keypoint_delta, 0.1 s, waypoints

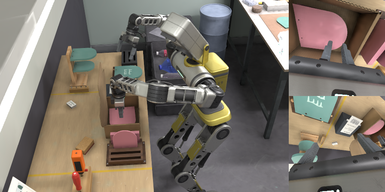R -158 1039 1660, -35 88 -31, 65 0 -76, 110. L -169 1169 1275, 0 100 -3, 4 -3 -100, 26. Base. Camera 1277, -3 64 77, 100 4 0

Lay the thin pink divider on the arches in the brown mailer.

R502500500497498500497501501 L505472469500497492501501483 B500500500
